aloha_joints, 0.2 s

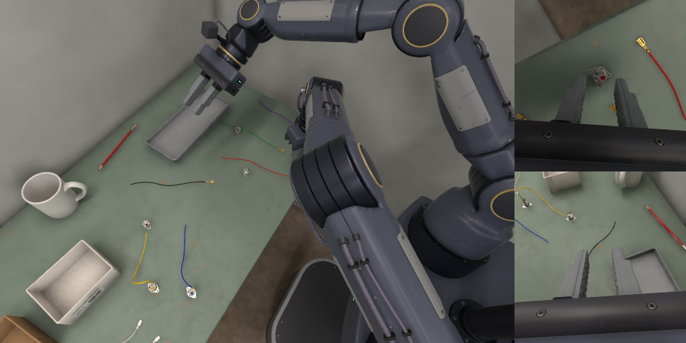R joints -3 56 -6 54 41 61 87, 687 -59 1059, 23 76 -61, 96 -29 0, 24. L joints -32 78 26 62 -46 66 39, 447 -206 895, 0 0 -100, 50 86 0, 30. Torso joints 571. Camera 359 269 1548, 21 -47 -86, -84 -53 8
[-0.552, 1.366, 0.462, 1.074, -0.799, 1.149, 0.676, 0.27, -0.050, 0.979, -0.102, 0.949, 0.709, 1.063, 1.510, 0.22, 0.571]

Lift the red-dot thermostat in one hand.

[-0.554, 1.383, 0.448, 1.078, -0.808, 1.124, 0.693, 0.24, -0.050, 0.979, -0.102, 0.949, 0.709, 1.063, 1.510, 0.22, 0.571]
